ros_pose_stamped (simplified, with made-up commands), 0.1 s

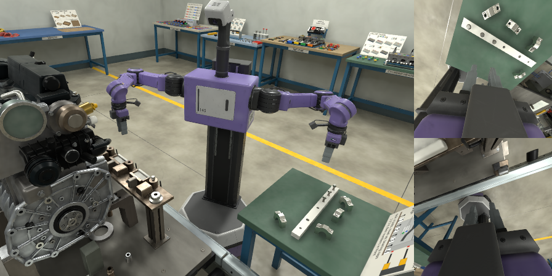R 319 -411 176, 0 1 -100, -50 -86 0, 30. L 218 531 215, 1 -4 -100, 100 -7 1, 29. Base. Camera 1288 405 823, -82 -31 -49, -37 93 3
right_pose: {position: {x: 0.3191, y: -0.4106, z: 0.1755}, orientation: {x: -0.965, y: 0.261, z: 0.001, w: 0.002}}
right_gripper: {position: 0.0295}
left_pose: {position: {x: 0.2182, y: 0.5314, z: 0.2149}, orientation: {x: 0.730, y: 0.683, z: -0.009, w: 0.017}}
left_gripper: {position: 0.0285}
base: {forward: 0.0000, left: 0.0000, turn_left: 0.000}

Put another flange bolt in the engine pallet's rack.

right_pose: {position: {x: 0.3194, y: -0.4105, z: 0.1754}, orientation: {x: -0.965, y: 0.261, z: 0.002, w: 0.002}}
left_pose: {position: {x: 0.2462, y: 0.5524, z: 0.1525}, orientation: {x: 0.790, y: 0.613, z: -0.001, w: 0.006}}
left_gripper: {position: 0.0320}
